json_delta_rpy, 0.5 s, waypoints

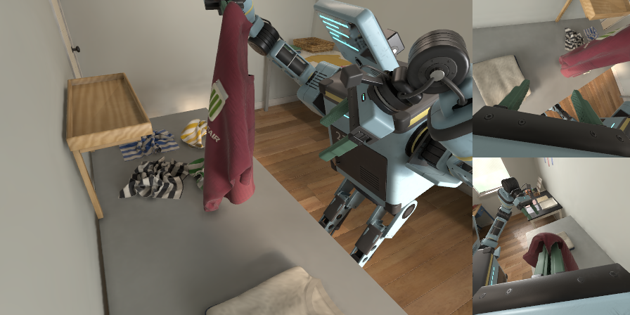R 521 -165 1500, 19 86 -46, 97 -22 0, 3. L 501 233 1338, 27 -55 -79, -59 -75 31, 80. Base. Camera 870 584 1611, -36 -75 -56, -90 44 0

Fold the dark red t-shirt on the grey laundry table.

{"right": {"position": {"x": -0.3, "y": -0.1, "z": 0.4}, "rotation": {"roll": 0.1, "pitch": 0.0, "yaw": 0.1}, "grip": 0.01}, "left": {"position": {"x": -0.5, "y": 7.0, "z": -11.4}, "rotation": {"roll": -2.2, "pitch": -11.1, "yaw": -12.9}}, "base": {"forward": -0.2, "left": 0.1, "turn_left": 0.0}}
